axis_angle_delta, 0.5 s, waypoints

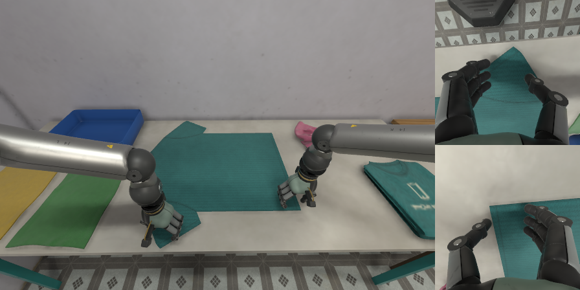R 504 -295 53, 0 1 -100, 0 100 1, 58, tips 0 -39 145, 23 37 147, 0 37 147, -23 37 147. L 393 179 58, 0 1 -100, 14 99 1, 61, tips 0 40 145, 23 -38 147, 0 -38 147, -23 -38 147. Base. Head 0 42. Camera 139 -1 671, 74 0 -67, 0 -100 0

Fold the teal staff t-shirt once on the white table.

right position: 0.0 0.1 -0.5; rotation: 0.08 0.16 0.98 0.5; gripper: 5.7; thumb: 0.0 0.1 0.0; index: 0.0 -0.1 0.0; middle: 0.0 -0.1 0.0; ring: 0.0 -0.1 0.0
left position: 0.0 -0.1 -0.9; rotation: 0.00 0.03 1.00 8.8; gripper: 5.6; thumb: 0.0 -0.3 0.0; index: 0.0 0.2 0.0; middle: 0.0 0.2 0.0; ring: 0.0 0.2 0.0
base: 0.0 0.0 0.0
